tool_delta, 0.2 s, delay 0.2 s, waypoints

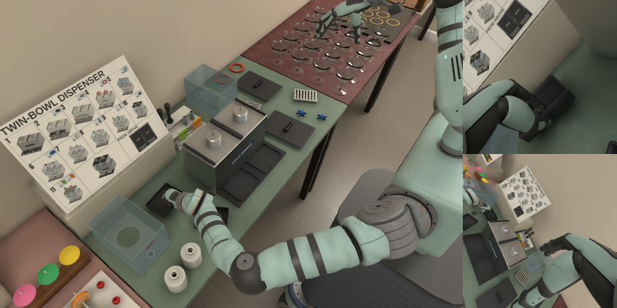R 286 484 781, 0 100 0, -97 0 25, 81, tips 13 -10 103, 18 89 104, 3 90 105. L -191 975 556, -19 97 13, 81 23 -54, 0, tips 12 -32 104, 17 -43 105, 3 -44 105. Base. Camera 1807, 1 78 62, 100 -1 0

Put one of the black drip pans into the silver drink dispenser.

R500500501500500500500t500500500i500500500m500500500 L506492430499500501500t501490497i500508497m500504498 B499501500
